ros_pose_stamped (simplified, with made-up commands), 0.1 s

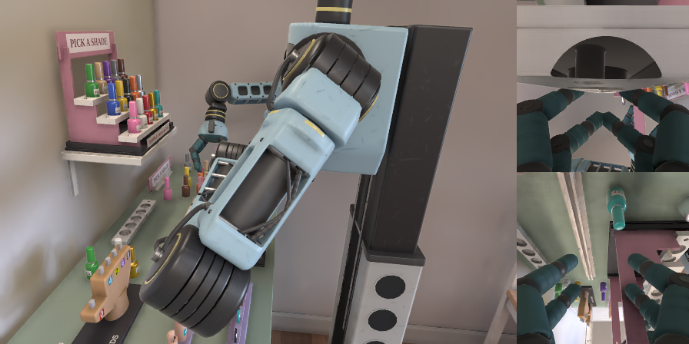R 319 -257 133, -1 53 -85, -100 -1 0, 50, tips 19 -33 131, 19 33 131, -19 33 131, -19 -34 131. L 207 -94 137, 1 -76 -66, 100 1 0, 32, tips 19 23 130, 19 -26 131, -19 -5 130, -19 5 130. Base. Camera 127 686 511, 5 -93 -37, -100 -8 6
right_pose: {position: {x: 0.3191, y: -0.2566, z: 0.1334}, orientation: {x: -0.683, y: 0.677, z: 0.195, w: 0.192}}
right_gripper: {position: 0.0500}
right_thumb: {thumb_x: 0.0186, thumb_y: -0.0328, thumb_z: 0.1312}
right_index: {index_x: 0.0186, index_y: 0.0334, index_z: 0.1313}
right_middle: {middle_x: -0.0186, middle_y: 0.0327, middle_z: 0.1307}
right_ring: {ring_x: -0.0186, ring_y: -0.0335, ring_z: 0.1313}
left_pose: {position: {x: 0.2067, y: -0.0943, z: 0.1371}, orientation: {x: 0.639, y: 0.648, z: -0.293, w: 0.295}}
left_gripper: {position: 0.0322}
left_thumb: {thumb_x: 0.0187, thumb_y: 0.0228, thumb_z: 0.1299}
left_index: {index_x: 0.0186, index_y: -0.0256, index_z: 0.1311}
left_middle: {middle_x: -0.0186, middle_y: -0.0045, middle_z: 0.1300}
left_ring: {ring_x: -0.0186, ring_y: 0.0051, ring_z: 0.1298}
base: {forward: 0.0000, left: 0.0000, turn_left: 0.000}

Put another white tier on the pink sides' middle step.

right_pose: {position: {x: 0.3195, y: -0.2483, z: 0.1338}, orientation: {x: -0.682, y: 0.677, z: 0.195, w: 0.193}}
right_gripper: {position: 0.0505}
right_index: {index_x: 0.0186, index_y: 0.0333, index_z: 0.1313}
right_middle: {middle_x: -0.0186, middle_y: 0.0330, middle_z: 0.1307}
right_ring: {ring_x: -0.0186, ring_y: -0.0334, ring_z: 0.1313}
left_pose: {position: {x: 0.2068, y: -0.0943, z: 0.1373}, orientation: {x: 0.639, y: 0.647, z: -0.293, w: 0.295}}
left_gripper: {position: 0.0175}
left_thumb: {thumb_x: 0.0187, thumb_y: 0.0007, thumb_z: 0.1218}
left_index: {index_x: 0.0186, index_y: 0.0123, index_z: 0.1121}
left_middle: {middle_x: -0.0186, middle_y: 0.0258, middle_z: 0.1076}
left_ring: {ring_x: -0.0186, ring_y: -0.0251, ring_z: 0.1075}
base: {forward: -0.0001, left: -0.0001, turn_left: 0.000}
